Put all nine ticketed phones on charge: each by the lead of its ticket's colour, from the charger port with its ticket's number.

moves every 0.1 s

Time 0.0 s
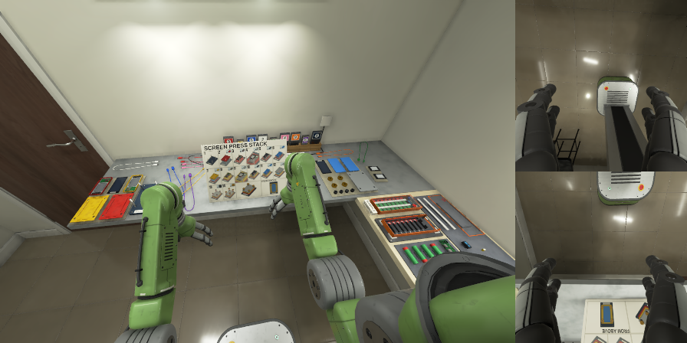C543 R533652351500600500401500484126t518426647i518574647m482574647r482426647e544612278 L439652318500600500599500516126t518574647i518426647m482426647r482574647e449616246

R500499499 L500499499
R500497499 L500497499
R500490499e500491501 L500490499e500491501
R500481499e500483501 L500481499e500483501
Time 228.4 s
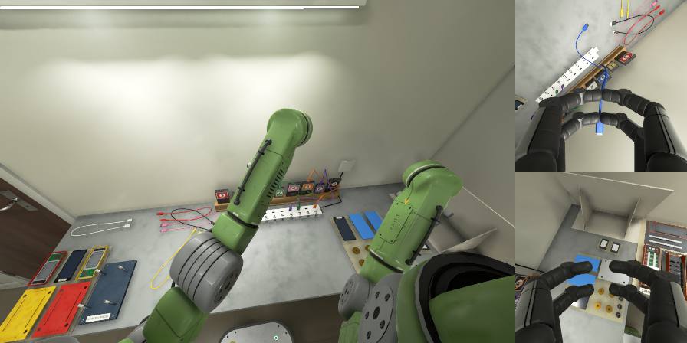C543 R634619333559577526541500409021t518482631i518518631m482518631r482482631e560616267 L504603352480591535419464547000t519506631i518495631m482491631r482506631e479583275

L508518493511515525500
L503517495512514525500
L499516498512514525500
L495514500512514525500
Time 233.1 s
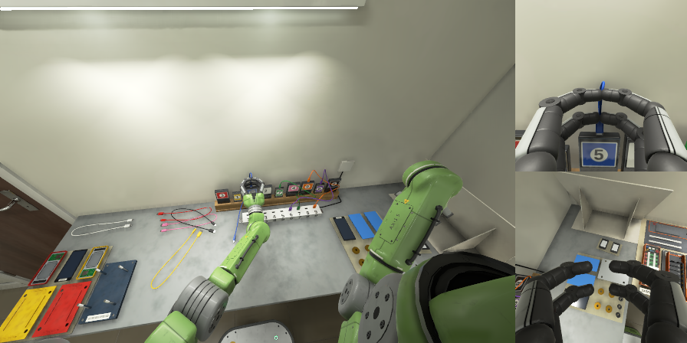C543 R634619333559577526541500409021t518482631i518518631m482518631r482482631e560617267 L492650392486487598599500514000t519506631i518495631m482491631r482506631e468626268

L498508498
L498510497
L497512497
hold
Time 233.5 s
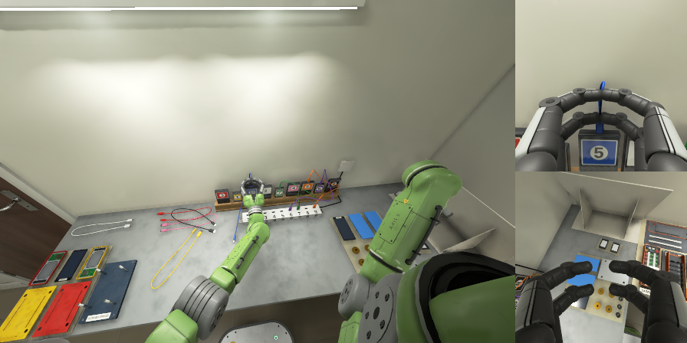C543 R634619334559577526541500409021t518482631i518518631m482518631r482482631e560617268 L492651392486486598599499514000t519506631i518495631m482491631r482506631e468627269

hold
hold
hold
L498507498e501495501
L499504498e501494501
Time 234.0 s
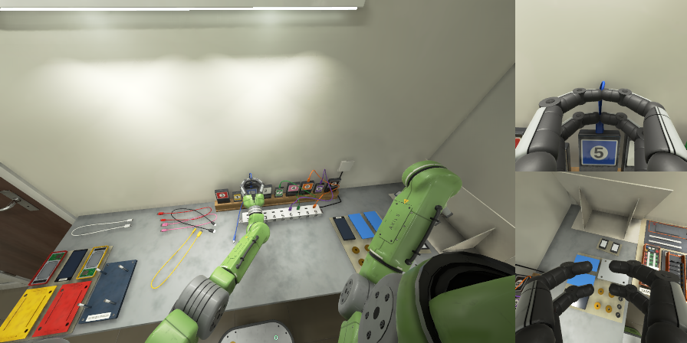C543 R634619334559577526541500409021t518482631i518518631m482518631r482482631e560617268 L492651392486486598599499514000t519506631i518495631m482491631r482506631e468627269

L499502499e500496500
L499499499e500500499
L499498499e499500498
L499496498
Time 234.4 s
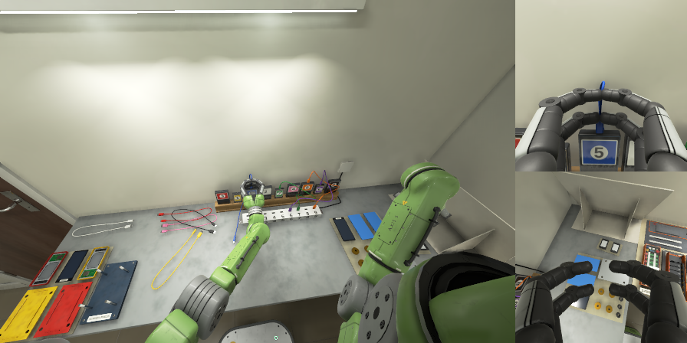C543 R634620333559577526541500409021t518482631i518518631m482518631r482482631e560617266 L492652392486488598599500514000t519506631i518495631m482491631r482506631e468627268

hold
hold
hold
hold
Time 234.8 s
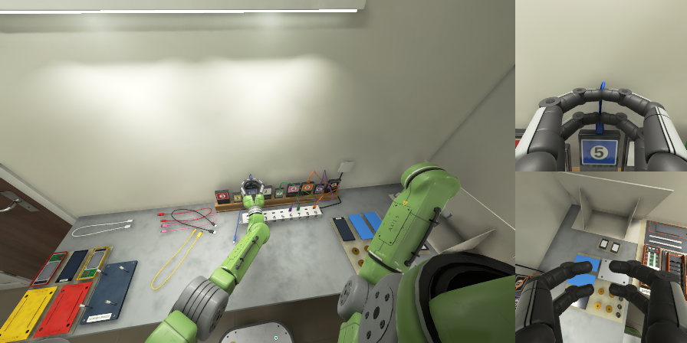C543 R634620333559577526541500409021t518482631i518518631m482518631r482482631e560617266 L492652392486488598599500514000t519506631i518495631m482491631r482506631e468627268

L500501499
L500503499t499476478i500534465r500465464
Lt499483484i500526476m500528476r500473475
Lt499497495i500507492m500510492r500492492
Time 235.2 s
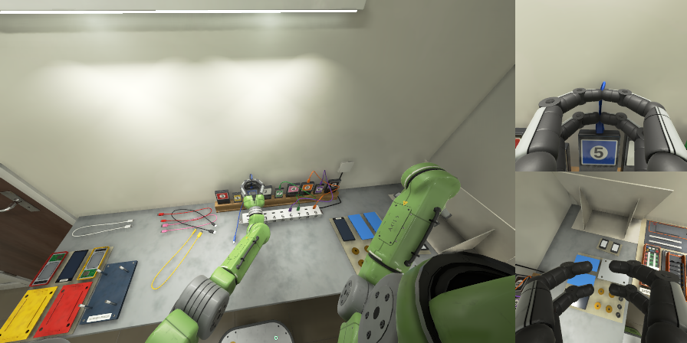C543 R634620333559577526541500409021t518482631i518518631m482518631r482482631e560617266 L492652392486487598599500514000t519507631i518495631m482491631r482506631e468627269

Lt500509499i500491499m500494499r500508499
Lt500510499i500488499m500491499r500511499
L499501499t500510501i500486501m500490500r500512500
Lt500504501i500493501m500494501r500506501
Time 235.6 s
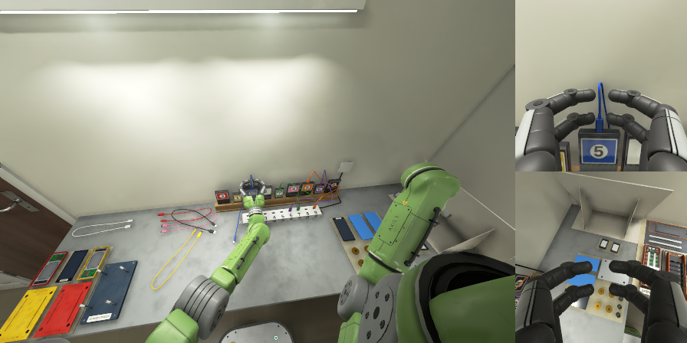C543 R634620333559577526541500409021t518482631i518518631m482518631r482482631e560617266 L492653392486488598599500514018t519517630i518483630m482483630r482517630e468627269

Li500498501m500499501
L499498497t500499500
L500497489i500501500m500501500r500499500
L501496479500499500500
